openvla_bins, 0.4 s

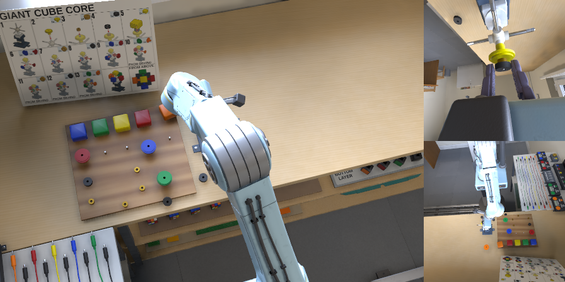R 20 -60 1250, 44 23 87, -27 -89 37, 26. Base. Camera 1336, 6 -40 -92

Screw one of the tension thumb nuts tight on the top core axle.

127 126 129 126 140 156 39 128 128 128
